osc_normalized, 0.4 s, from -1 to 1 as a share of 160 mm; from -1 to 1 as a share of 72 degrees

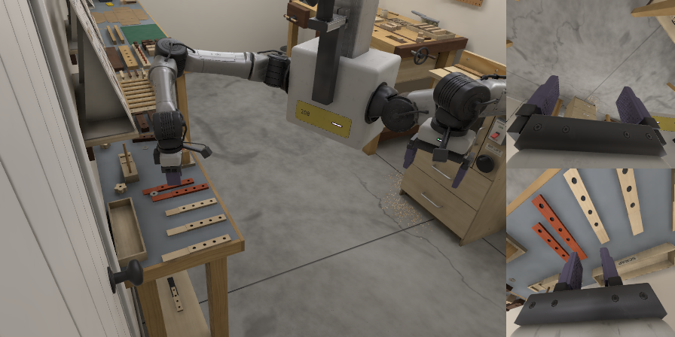R 559 -198 117, -1 0 -100, 69 73 0, 32. L 322 410 316, 0 0 -100, 0 -100 0, 94. Base. Camera 1080 531 784, -62 -52 -59, -65 76 2

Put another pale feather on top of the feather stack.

[0.470, 0.511, -0.152, -0.002, -0.001, 0.156, 0.32, 0.000, 0.000, 0.000, 0.000, 0.000, 0.000, -1.00, 0.000, 0.000, 0.000]
